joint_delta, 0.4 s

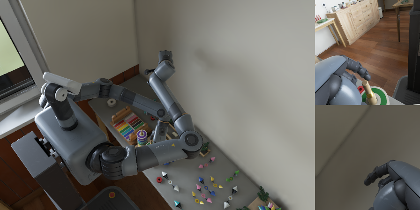R joints 77 49 -63 109 50 -44 46, 631 77 518, 33 30 -90, 65 62 44, 48, tips 17 2 124, 27 90 125, 6 44 75, -13 40 66. L joints 59 17 -68 81 102 -84 -56, 388 -85 176, -27 24 -94, 65 76 1, 48, tips 17 -2 124, 27 -90 125, 6 -43 74, -13 -40 66. Torso joints 795. Camera -105 -657 1479, 43 45 -78, 72 -69 -1

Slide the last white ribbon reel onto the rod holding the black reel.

R501500500500500499500499t500500500i500501500m500500500r500500500 L530555530626540487593499t500500500i500500500m500500500r500500500
